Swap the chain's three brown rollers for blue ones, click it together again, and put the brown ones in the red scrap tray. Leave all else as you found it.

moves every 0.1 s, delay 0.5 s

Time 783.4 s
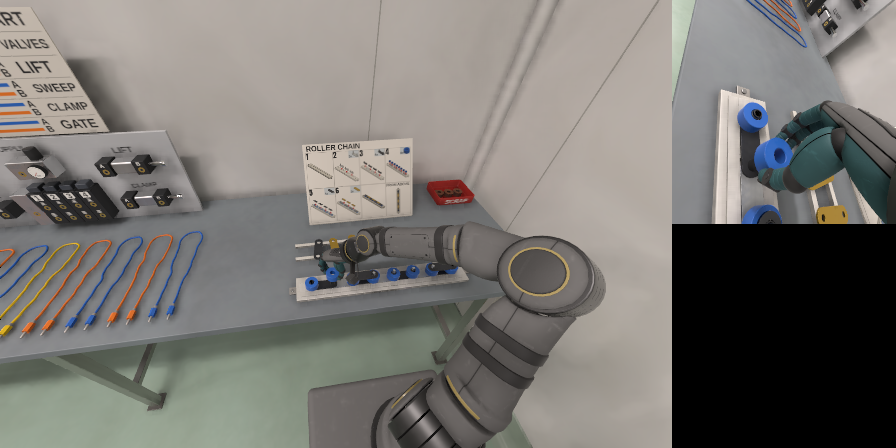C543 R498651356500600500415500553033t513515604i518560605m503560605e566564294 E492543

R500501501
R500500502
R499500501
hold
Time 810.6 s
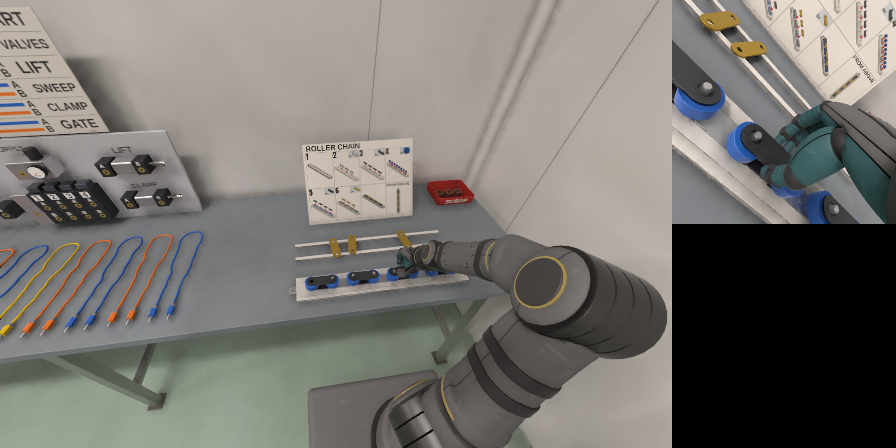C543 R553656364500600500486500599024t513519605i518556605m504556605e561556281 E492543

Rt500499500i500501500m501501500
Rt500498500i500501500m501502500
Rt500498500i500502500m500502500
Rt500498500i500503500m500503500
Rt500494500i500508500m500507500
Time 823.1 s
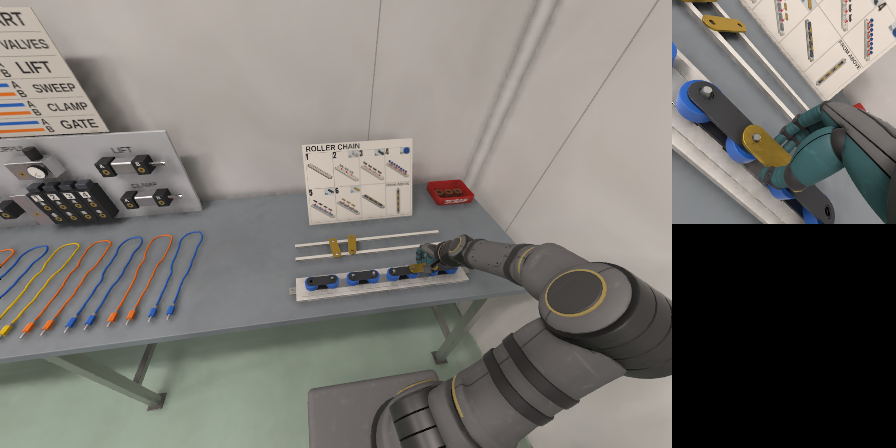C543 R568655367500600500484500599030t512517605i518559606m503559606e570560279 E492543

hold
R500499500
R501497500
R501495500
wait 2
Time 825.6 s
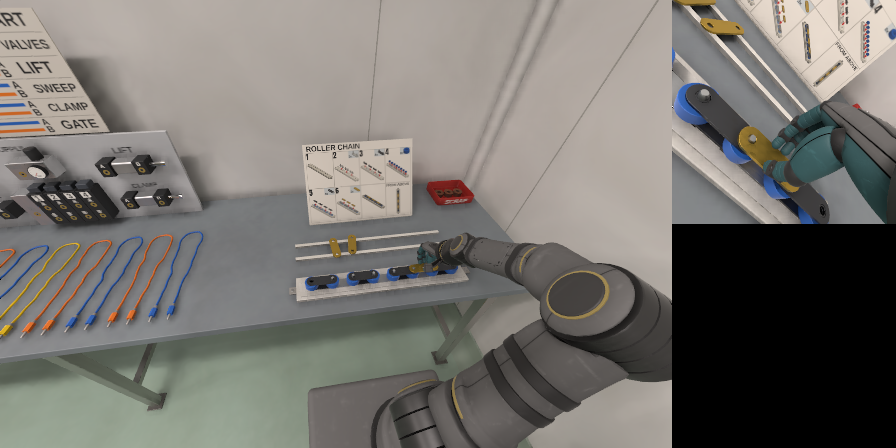C543 R568653367500600500484500599016t513525604i518552605m504554605e570560279 E492543

Rt501515496i500491497m500496499
Rt501516495i499490497
R501509499
R501506499
R501503499
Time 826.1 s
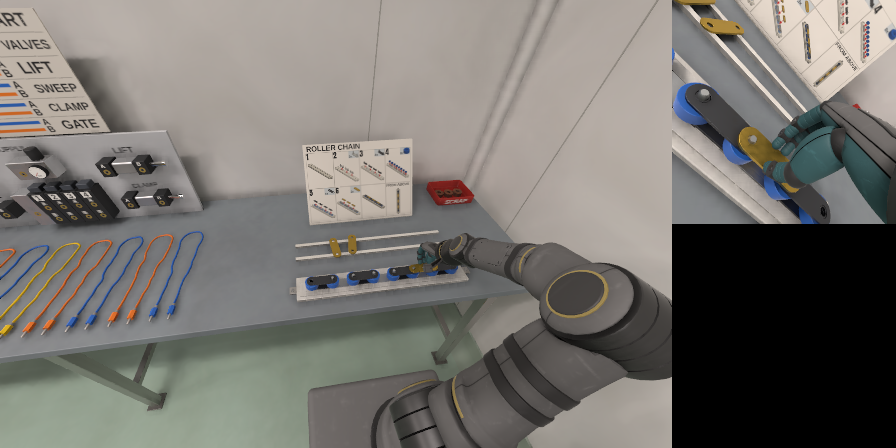C543 R568653367500600501484499599016t513524604i518552605m504554604e570560280 E492543

R501502499t501515496i500491497
R501501500
R501500500
Rt501514496
R500499500
hold
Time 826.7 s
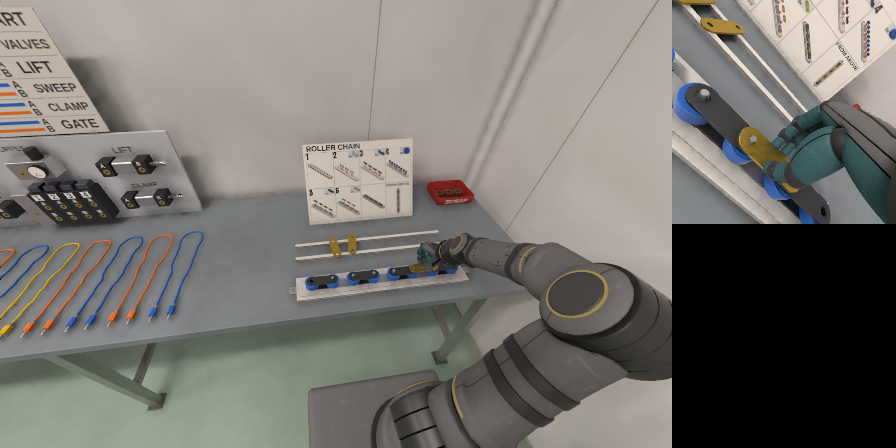C543 R568653367500600500484500599016t513524604i517552605m503554605e570560279 E492543

R500498500
hold
hold
R500500500
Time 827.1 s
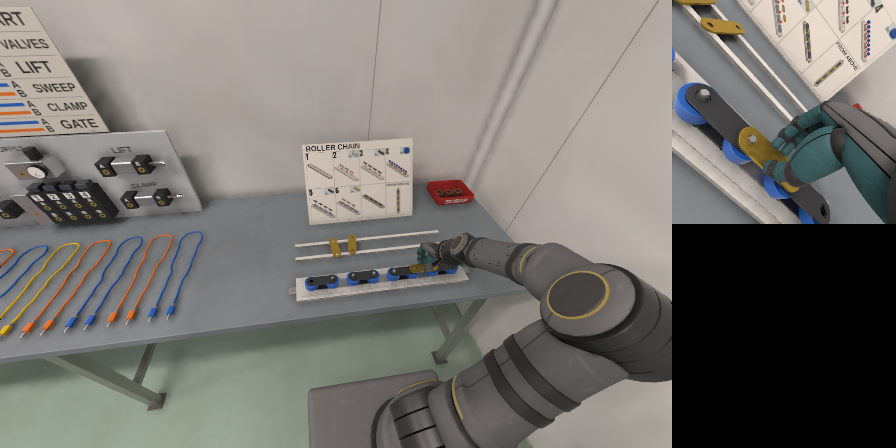C543 R568653366500600500484500599016t513525604i518552605m504554605e570560278 E492543

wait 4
Rt501509497i499495498m500499499
R500499500t500499499i500504500m500505500
Rt500490500i500512500m500510500
Rt500487501i500513501m500511501
hold
Rt500494500i500505500
Rm500501500
hold
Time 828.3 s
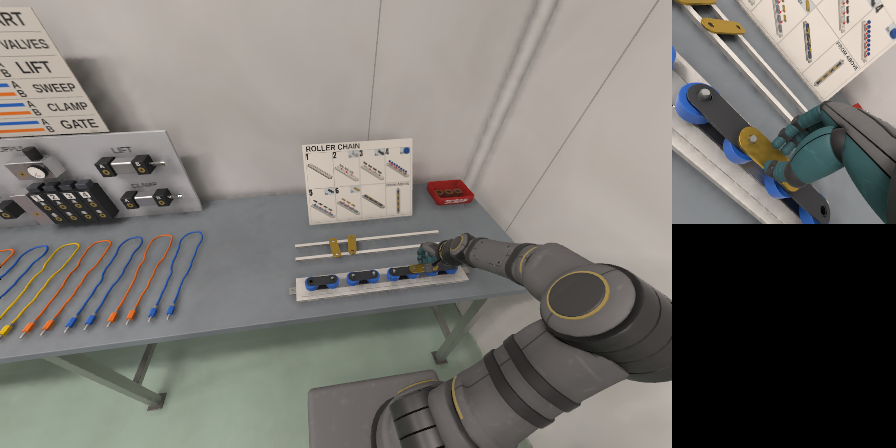C543 R568653366500600500484500599017t513525604i518553605m504556605e570560278 E492543

hold
hold
hold
hold
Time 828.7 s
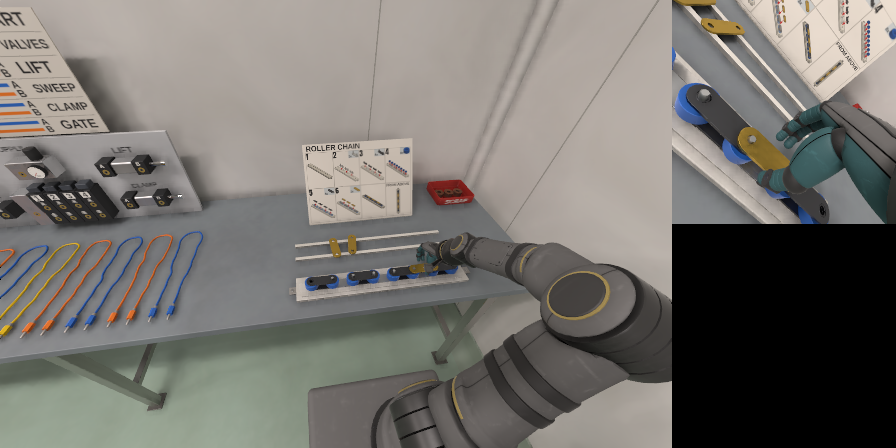C543 R568653366500600500484500599040t513513605i518565606m504566606e570559278 E492543

hold
R499491501t500501500i500499500m500499500
R496484503500498500500t500506500i500496500m500498500
R485481510500489500500t500502500i500498500
R473485519500478500500t500505500i500497500m500498500
R460491528500468500500t500499500i500501500m500500499
R452496533500462500500m500501500
R446499536501459500500i500501500m500501500
R445500537501458500500
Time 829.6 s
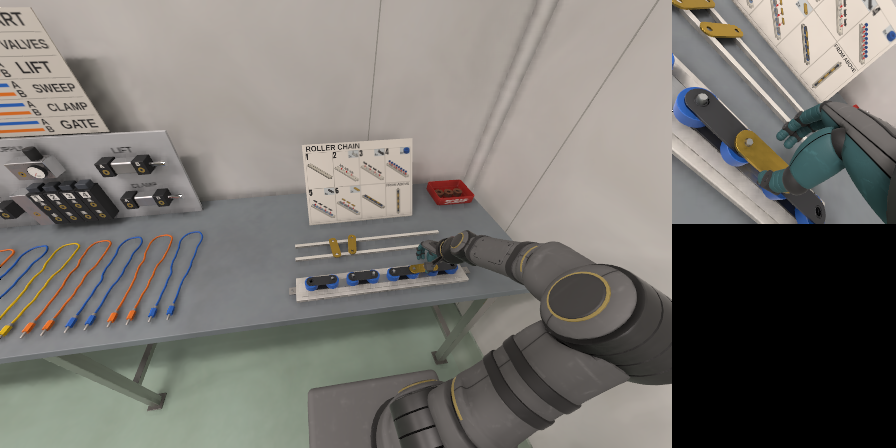C543 R567649367500600500482500598037t513515604i518564605m504565605e569559277 E492543

R445500537501458500500t500499500
R445500537500459500500
R446500537500459500500
R448502536500460500500
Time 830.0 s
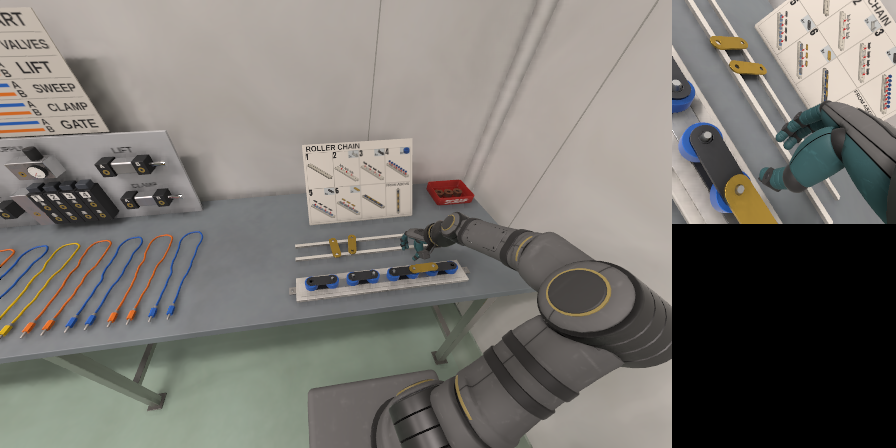C543 R555646375500600500451500587035t513516604i518564605m504564605e574564284 E492543

R456509530501465500500
R465517522501473501500
R479521513501484500500
R490520507
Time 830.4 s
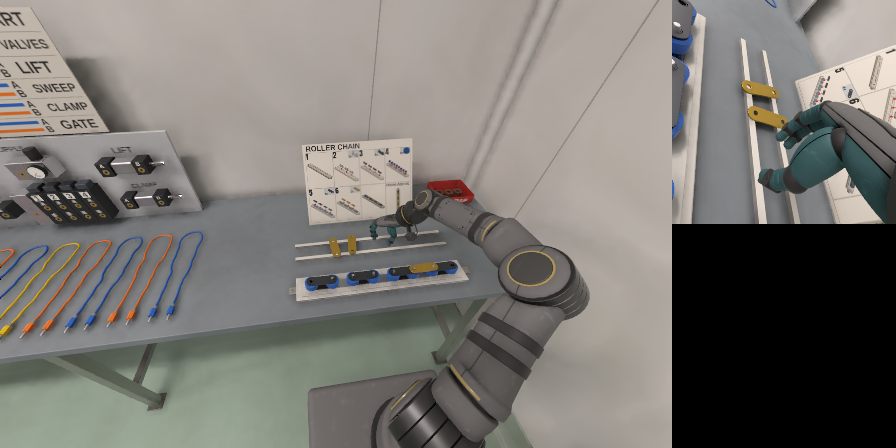C543 R535646388500600500414500551037t512515604i518564605m504564605e575579303 E492543

R498512503
hold
hold
hold
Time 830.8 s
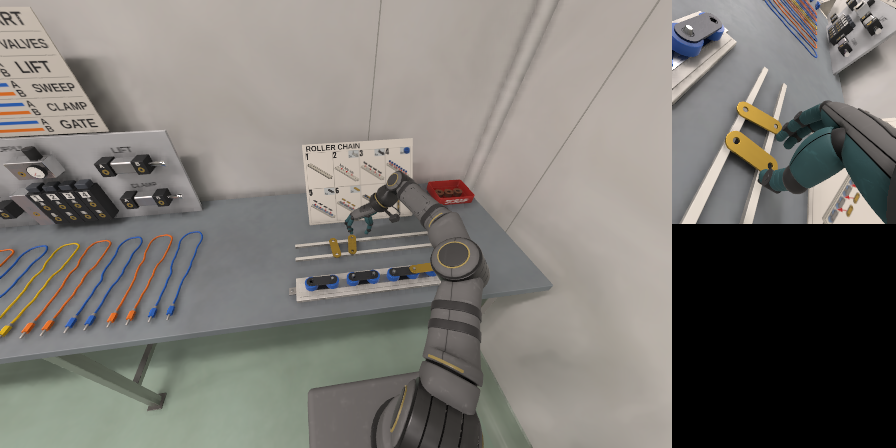C543 R517650400499600500400499505037t512515604i518564605m504564605e554600325 E492543

hold
hold
R499505497
R497510493
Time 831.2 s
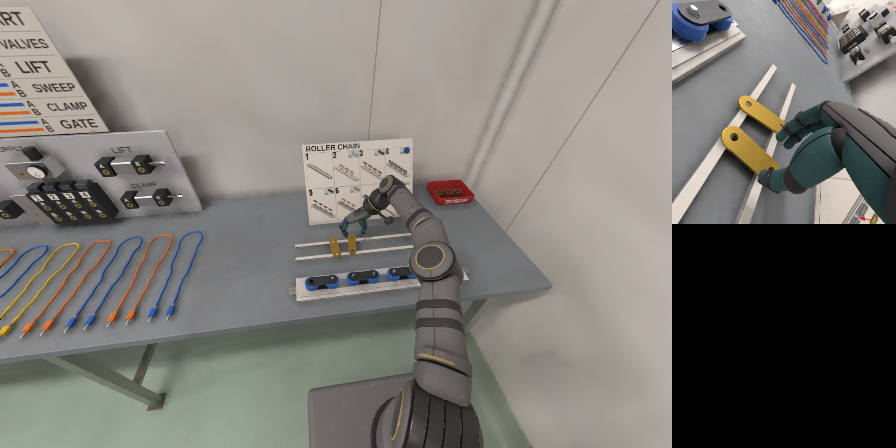C543 R516654401500600500400500502037t512515604i518564605m504564605e552603326 E492543

R497516491
R497518492
R498518495
R499514498
R500508499
hold
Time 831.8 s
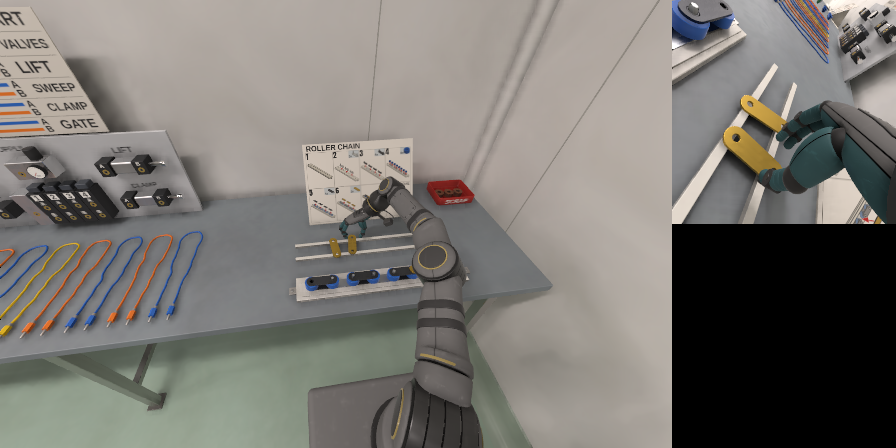C543 R515657399500600500400500502037t512515604i518564605m504564605e555602325 E492543

hold
hold
Rt500503500i500497500m500497500
Rt500505500i500495500m500495500
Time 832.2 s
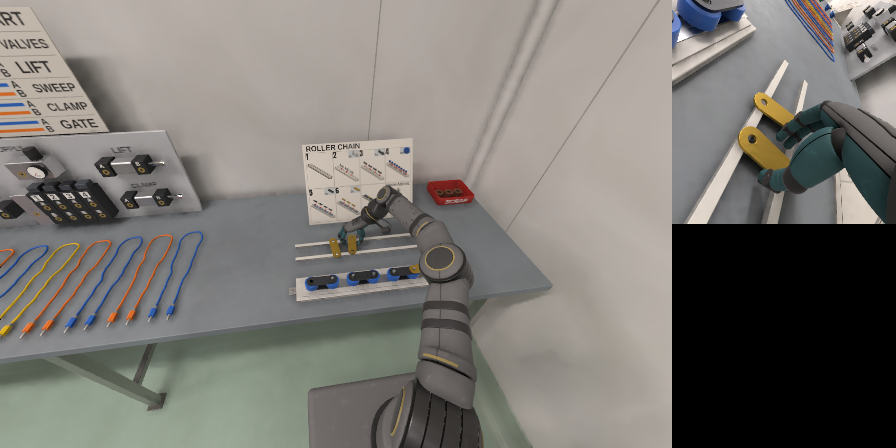C543 R515663398500600500400500502037t512515604i518564605m504564605e557603325 E492543

Ri500495500
Rt500504500i500495500m500495500
Rt500504500i500495500m500495500
Rt500499500i500495500m500495500
Rt500502500i500498500m500499500
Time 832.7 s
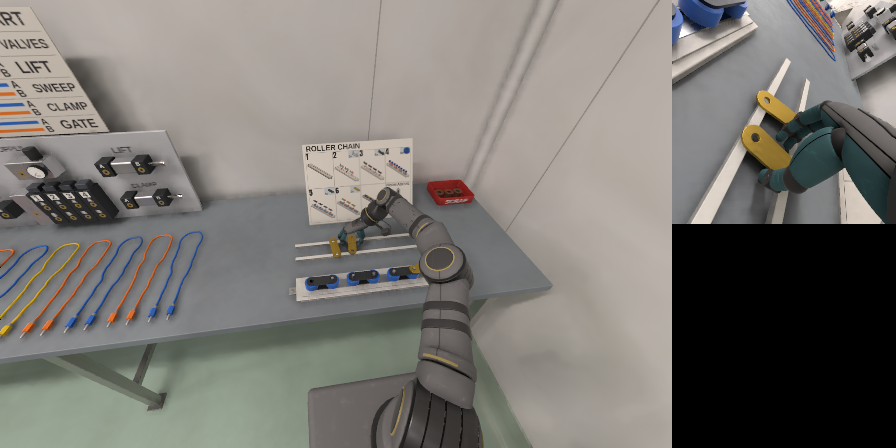C543 R515663398500600500400500502033t513517604i518562605m504562605e557603325 E492543

Rt501508498i500496499m500499499
Rt501515497i500494498m500498499
Ri500493498
Rt501515497i499491498m500495499
Rt501514497
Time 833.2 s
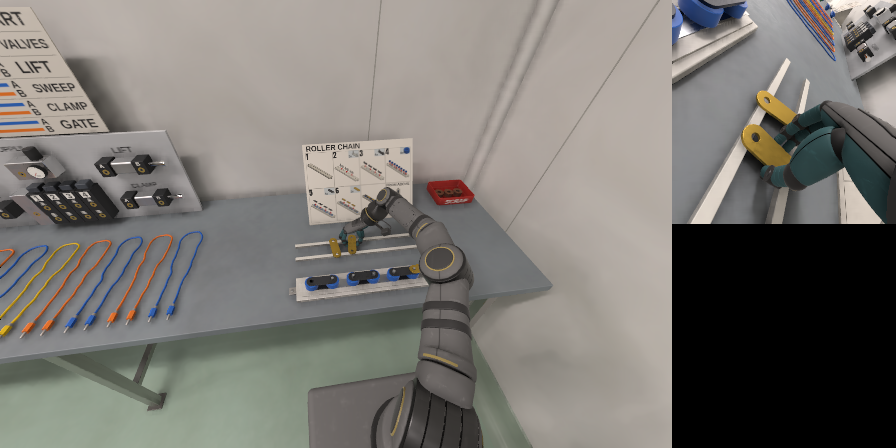C543 R515663398500600500400500502027t512518605i518557606m504557606e557603325 E492543

Rm500494498
Ri500491497
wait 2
R500490500
R501479499
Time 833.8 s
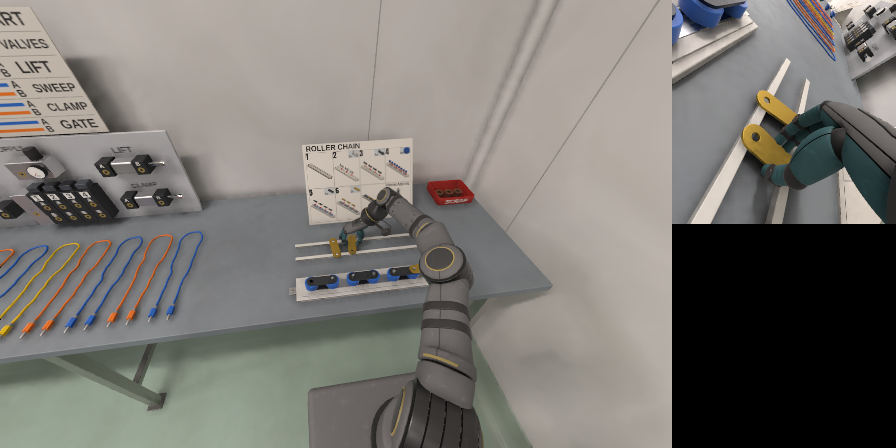C543 R515663398500600500400500502024t513520604i517557606m504558606e557603325 E492543

R503464496500501500500
R506456491500504500500
R509461486500517500500t501513497i500492498m500496499e529463475
R511474481500531500500e536455463
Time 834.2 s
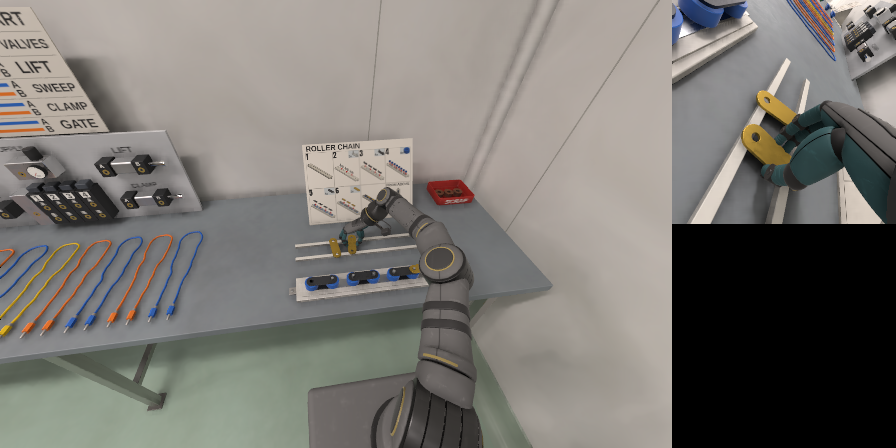C543 R515663398500600500400500502024t513520604i518557605m504557605e557603325 E492543

R514487476500540501500e533450454
R516494472499543501500
R517499470499544501500
R518501469499544501500
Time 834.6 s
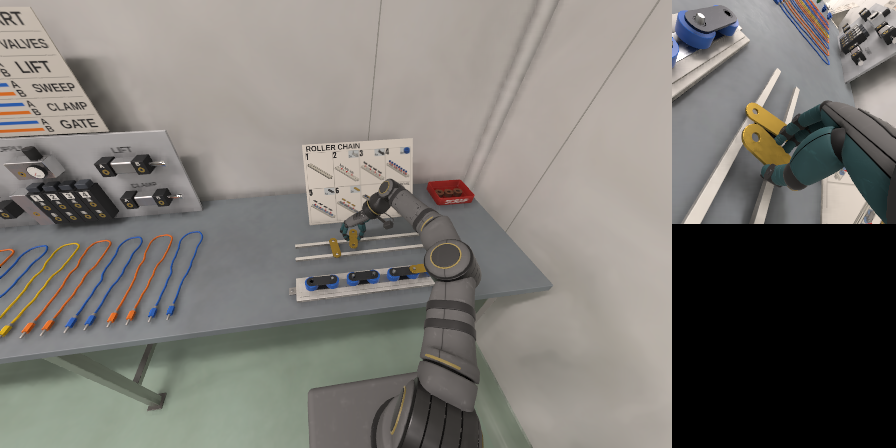C543 R515653396500600501400500504024t513520605i518557605m504557605e559597322 E492543

R519501467499544500500
R520502466499543500500
R518504469499541500500
R514506476499537500500
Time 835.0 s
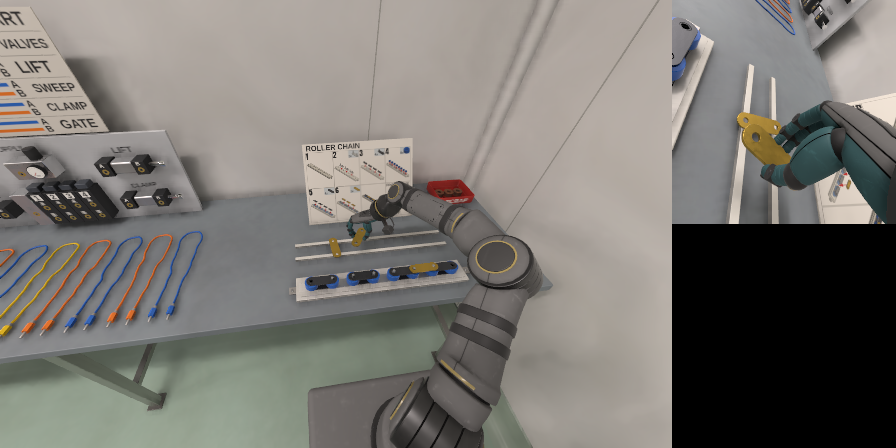C543 R521646388500600500414500552024t513520604i518557605m503558606e569574303 E492543

R509506485500527500500
R505505492500517500500
R503504496
hold
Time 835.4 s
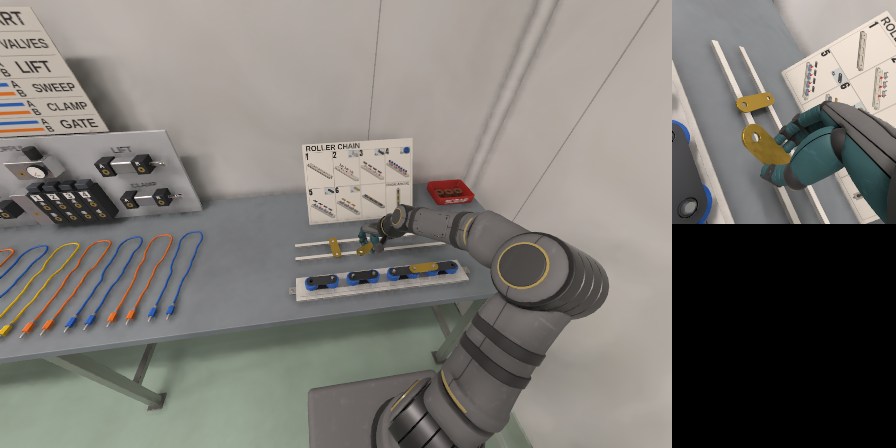C543 R528646376500600500454500589024t513520604i518557605m503558606e557557288 E492543

R501500500500500499500
hold
R500500500
hold
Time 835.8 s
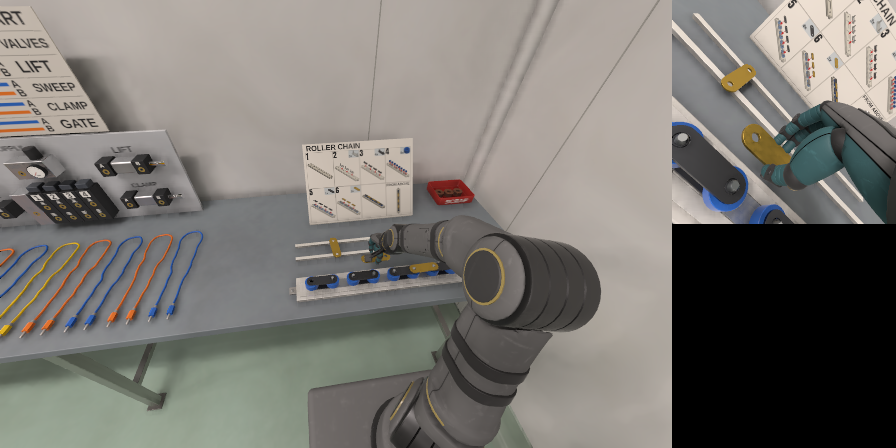C543 R531648371499600500483500599024t513520604i518557605m503558606e547553285 E492543

R501500499
R504501494500501500500
R509502488
R513504482
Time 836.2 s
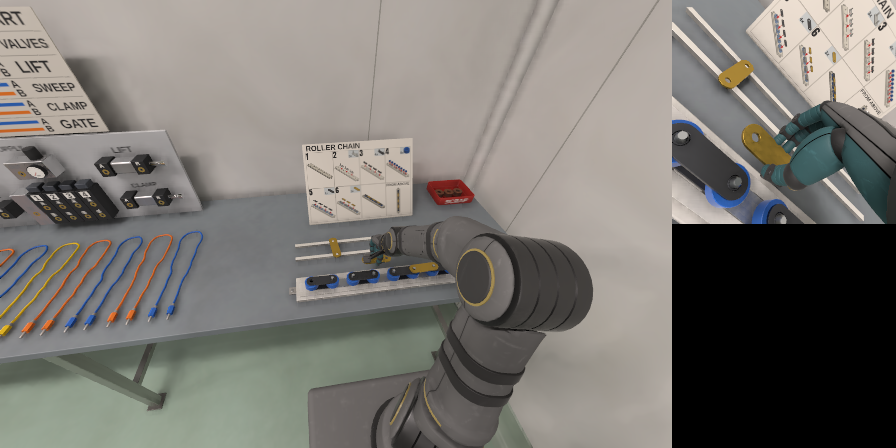C543 R532649370500600500485500599024t513520604i518557605m503558606e545552284 E492543

R515505480
R511508484
R506510491
hold
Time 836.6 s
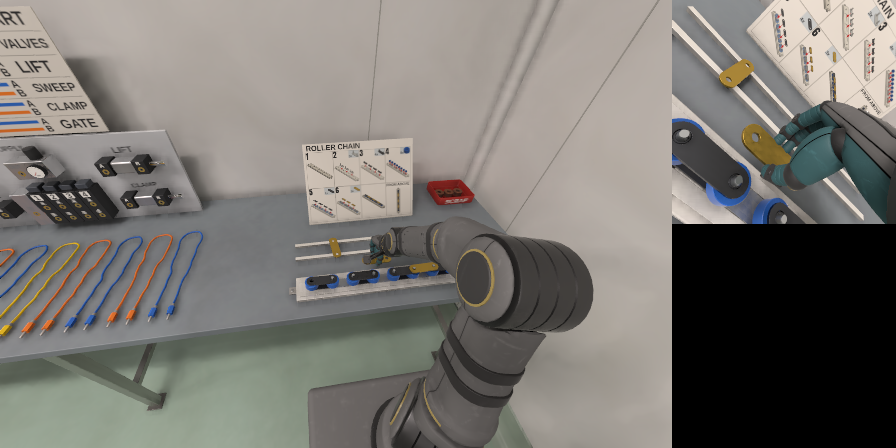C543 R532649369500600500486500599024t513520604i518557605m503558606e545552283 E492543

R501504501
R500501501
R499501500
R499501499
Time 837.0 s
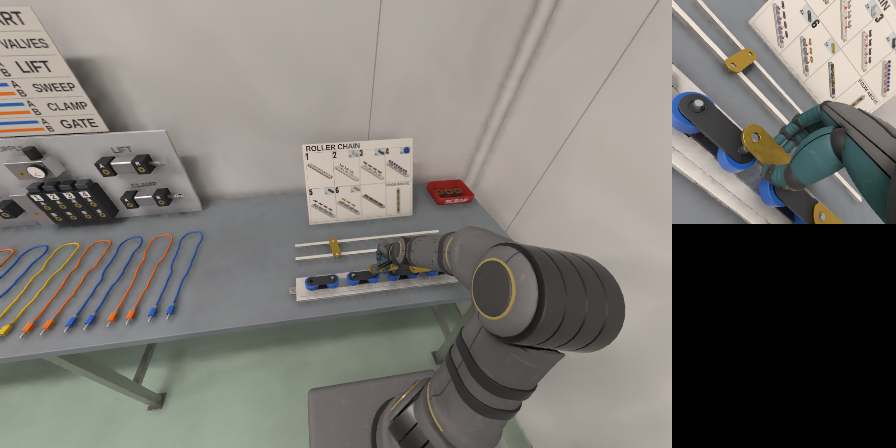C543 R536651363500600500486500599024t513520604i518557605m503558606e548551280 E492543

R500501499
R501500499
R502500500
R502500501
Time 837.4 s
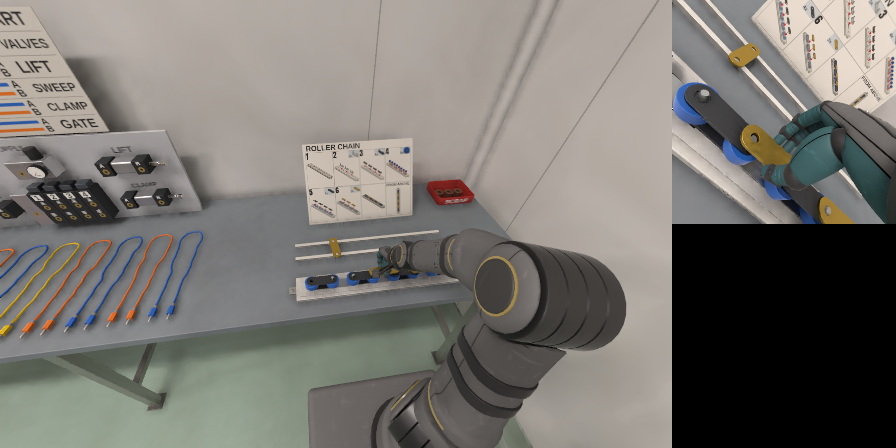C543 R537653362500600500486500599024t513520604i518557605m503557605e548552281 E492543

R502500502
R500500502
R499500502
hold
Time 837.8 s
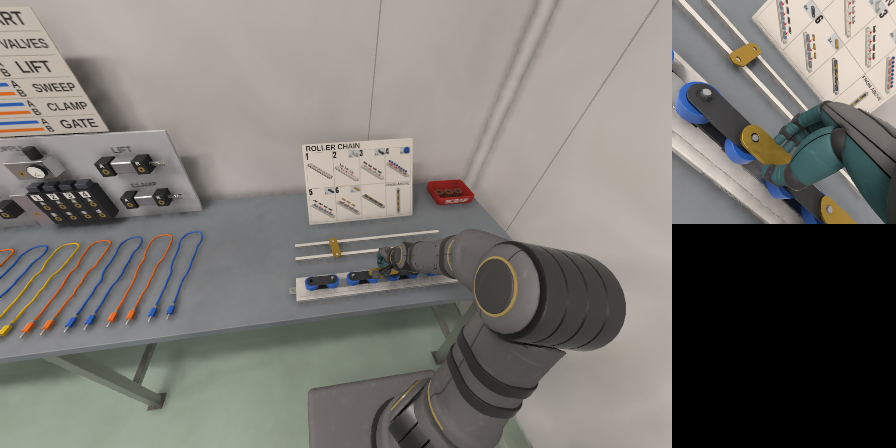C543 R537653362500600500486500599024t512520604i518557605m503557605e548552280 E492543

R499500500
hold
R500500499
hold
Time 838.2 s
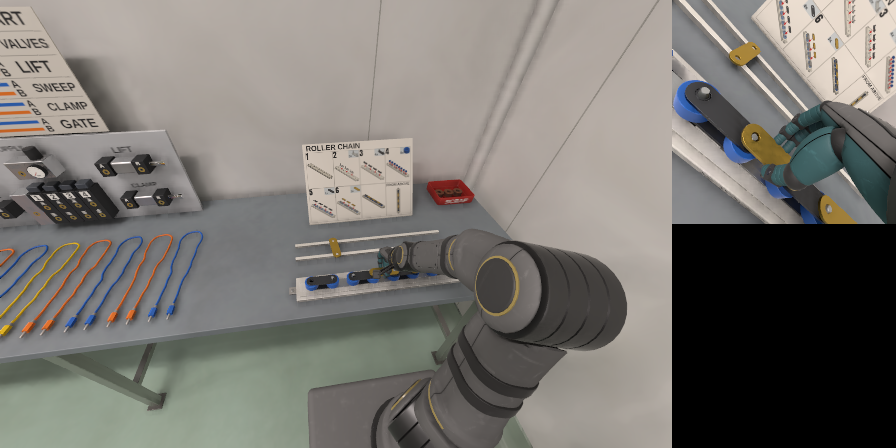C543 R537653362500600500486500599024t513520605i518557605m503557605e549552281 E492543

R501501500
hold
hold
R500500501
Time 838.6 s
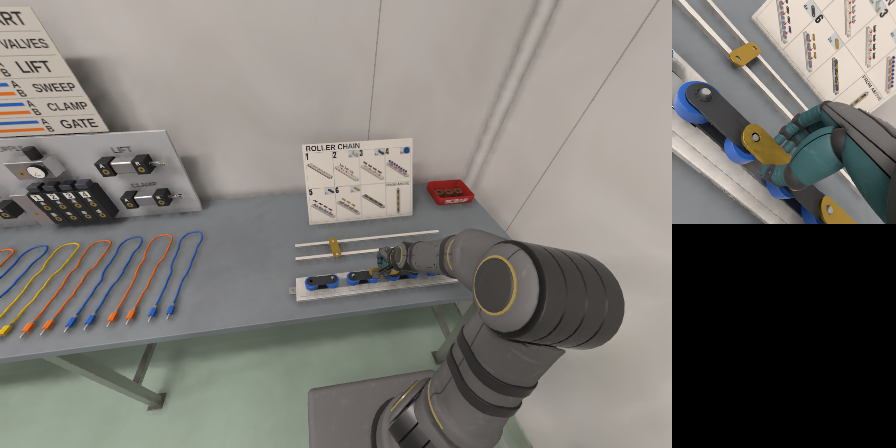C543 R537653362500600500486500599024t513520605i518557605m503557606e548552281 E492543

hold
hold
Rt501510498i499494499
Rt500503500i500498500m500499500
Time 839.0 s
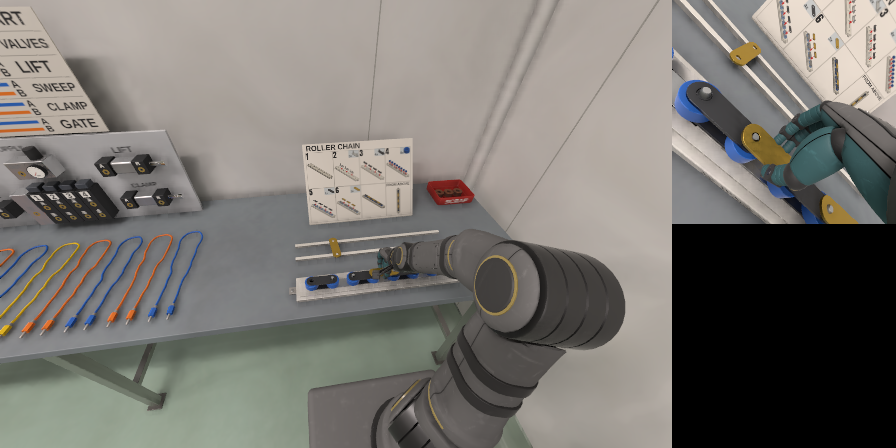C543 R537654362500600500486500599024t513520605i518557605m503557606e549552281 E492543

Rt500499500i500501500m500501500
Rt500499500m500502500
Rt500498500i500502500m500502500
Rt500498500i500502500m500503500
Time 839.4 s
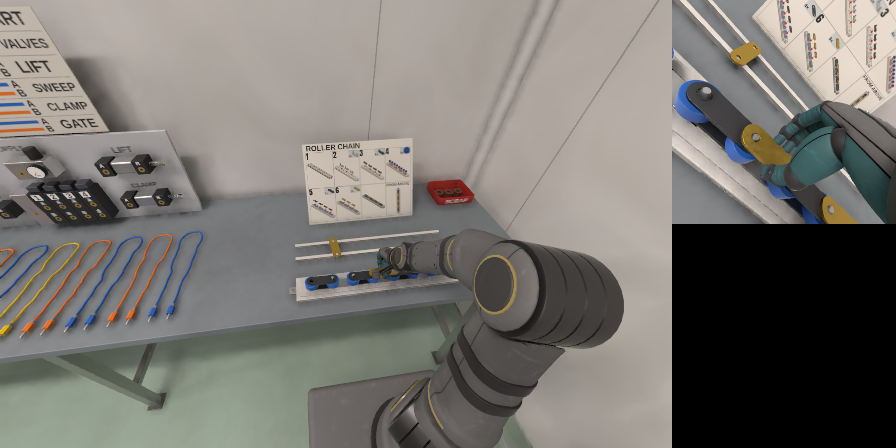C543 R537654362500600500486500599024t513520605i518557605m503557606e549552281 E492543

Rt500496500i500504500m500504500
Rt500498500
hold
hold
hold
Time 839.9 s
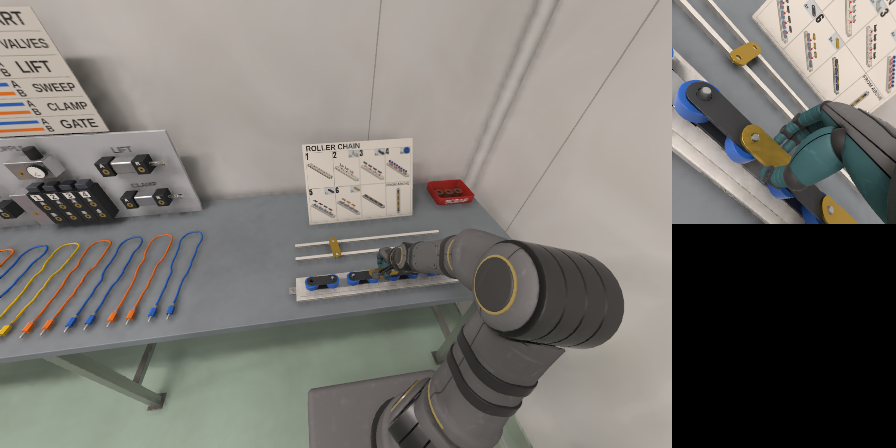C543 R537654362500600500486500599029t512518605i518559605m503559606e549552281 E492543

Rt500501500
R500499500
R501498500
R501497500
R501497500
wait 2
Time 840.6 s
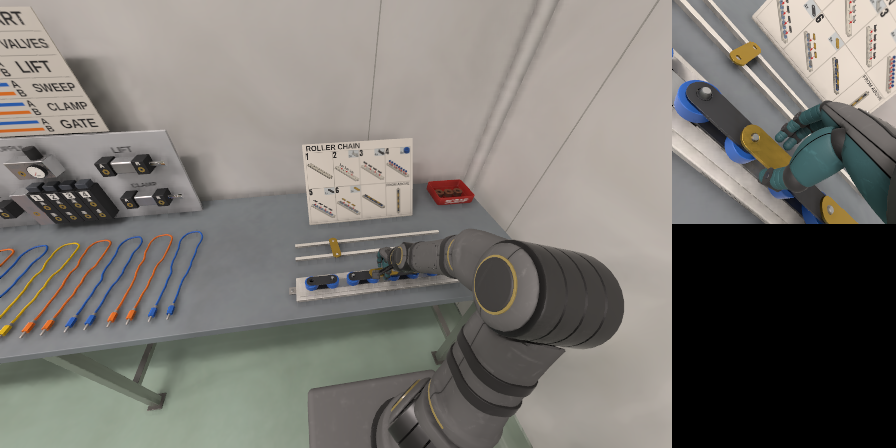C543 R537654362500600500486500599035t512516605i518562605m503563606e549552281 E492543

hold
Rt500504500i500497500m500496500
Rt500506500i500495500m500494500
Ri500495500
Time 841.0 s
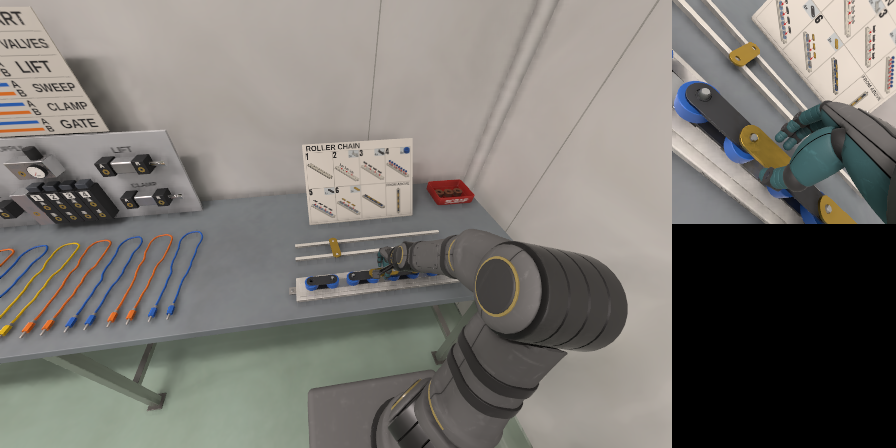C543 R537653362500600500486500599034t512516605i518562605m503563606e549552280 E492543

Rt500506500i500494500m500494500
Rt500501500i500494500m500499500
Rt500504499i499497499m500498499
Rt501508497i499496498m500497498
R500502500t501509498i499497499
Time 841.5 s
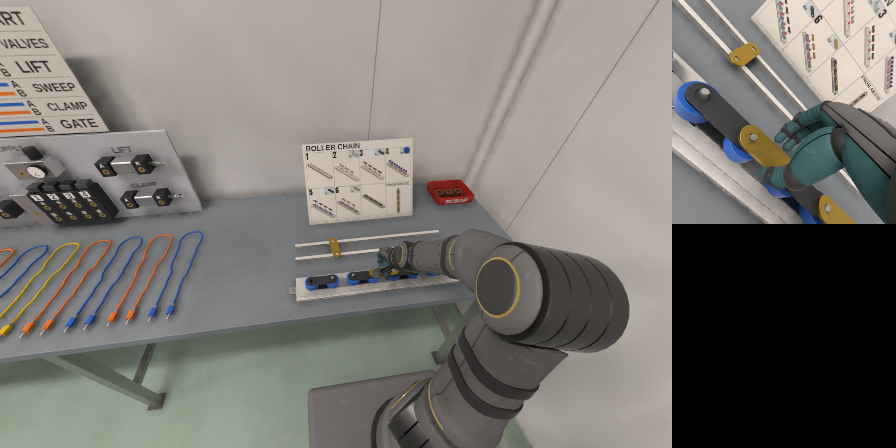C543 R537653362500600500486500599029t513519605i518560605m503560606e549552280 E492543

R500504501t501509498i500496499m500496499
R500505501i500496499
R500506501i500496499
R501507500
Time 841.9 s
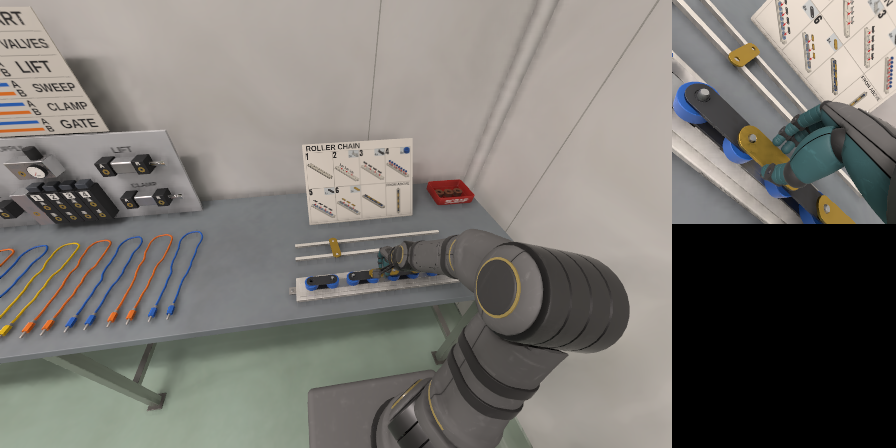C543 R537653362500600500486500599023t512521605i518556605m503557605e549552280 E492543

R501508500
hold
hold
hold
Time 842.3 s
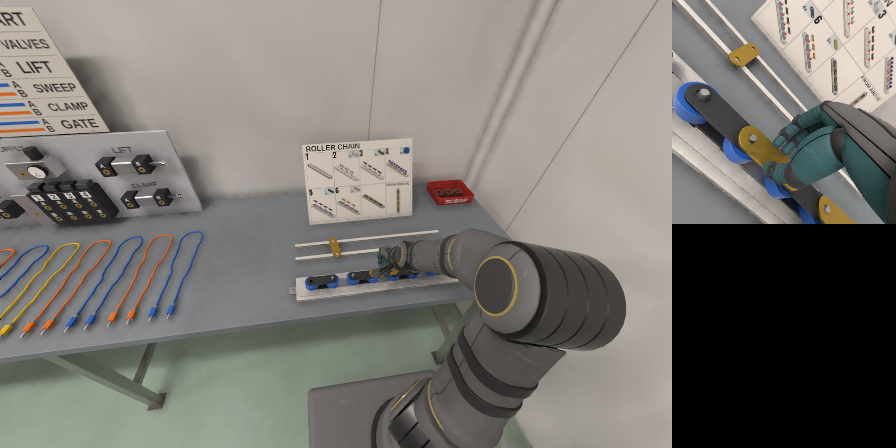C543 R537653362500600500486500599019t513524604i518554605m503556605e548552281 E492543

R501505500
R501503500
R501502500
R500500500
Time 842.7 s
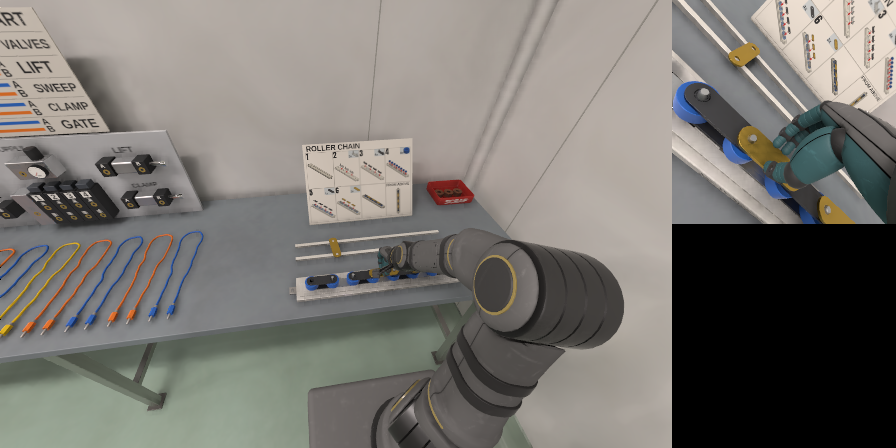C543 R537653363500600501486500599018t513524604i518554604m503555605e548552282 E492543

hold
R500499500
Rt501507498m500497499
R500499500i500497499
